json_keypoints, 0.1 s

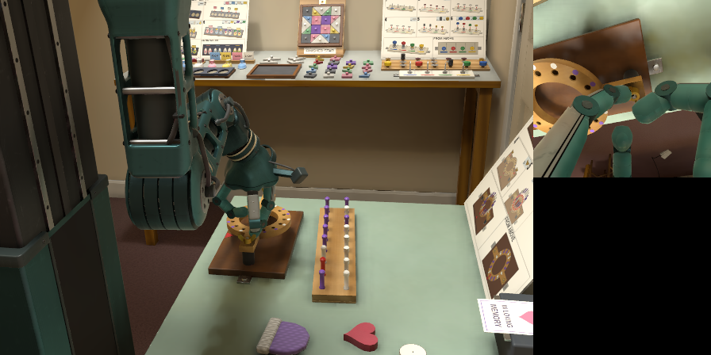R 106 293 77, 0 0 -100, -71 -71 0, 11, tips 0 2 152, 17 10 113, -17 10 113. Base. Camera 335 -644 595, -19 90 -40, 98 19 -5
{"arm": {"points": [106.7, 292.3, 196.9, 117.5, 303.7, 76.9, 95.4, 281.6, 76.9], "thumb": [0.0, 2.2, 151.6], "index": [17.3, 10.0, 112.9], "middle": [-17.1, 9.8, 112.9]}, "base": [0.0, 0.0, 0.000]}

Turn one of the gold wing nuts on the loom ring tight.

{"arm": {"points": [108.3, 272.7, 196.5, 119.3, 284.0, 76.6, 97.5, 262.1, 76.5], "thumb": [0.0, -1.3, 153.9], "index": [17.2, 10.1, 113.0], "middle": [-17.1, 10.0, 113.0]}, "base": [0.1, 0.0, -0.001]}
